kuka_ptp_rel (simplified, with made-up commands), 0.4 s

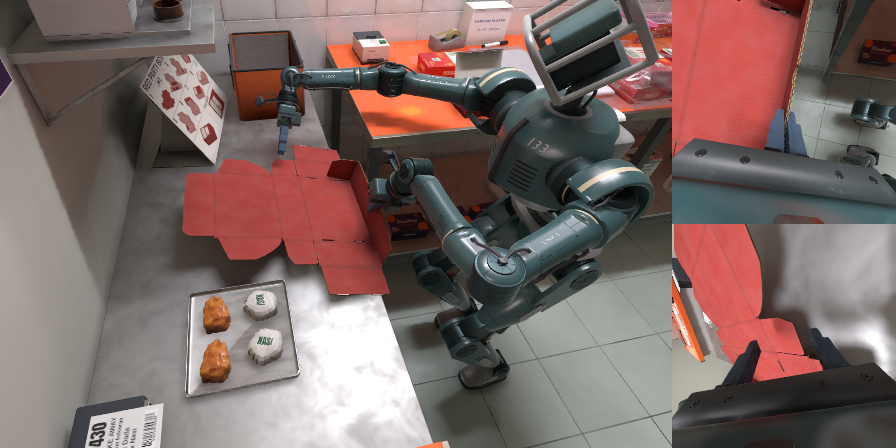R joints 86 39 -81 35 -56 79 -2, 654 -317 880, 25 63 -73, 0 -76 -65, 70. L joints 85 23 -87 109 -109 66 -5, 440 -54 850, 27 -42 -86, -95 -1 -30, 3. Torso joints 267. Base. Camera 726 698 1588, -17 -68 -71, -98 21 3

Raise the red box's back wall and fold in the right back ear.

R: PTP_REL {A1 -0.94, A2 -1.65, A3 0.45, A4 -3.10, A5 0.68, A6 0.27, A7 -2.00}
L: PTP_REL {A1 -0.06, A2 -0.15, A3 -0.03, A4 -0.17, A5 -0.04, A6 -0.03, A7 -0.01}
L: GRIP(0.0)
